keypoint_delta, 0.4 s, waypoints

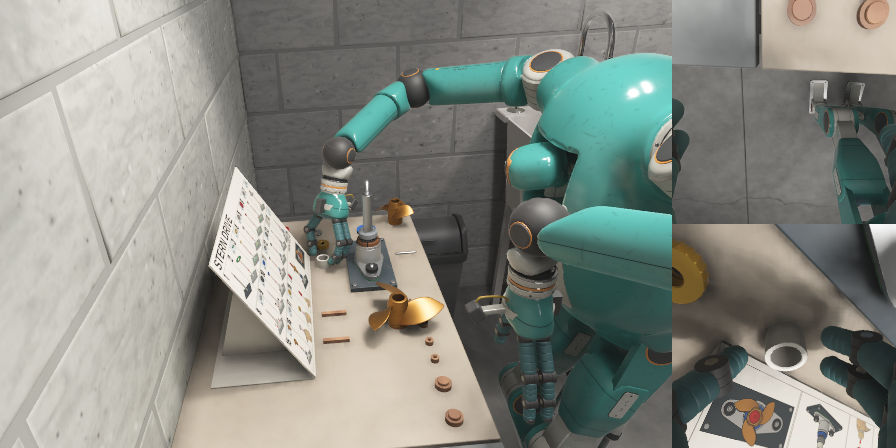R -61 624 1015, -20 95 -25, 75 -2 -66, 49, tips 0 -33 145, 12 32 146, -12 33 147. L 231 546 547, 0 100 0, -5 0 100, 126, tips 0 75 145, 12 -74 147, -12 -74 147. Base. Camera 1453, -3 47 88, 100 5 0

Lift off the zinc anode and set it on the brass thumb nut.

R512440522503500496496500502t500500500i500500500m500500500 L500500500 B500500500
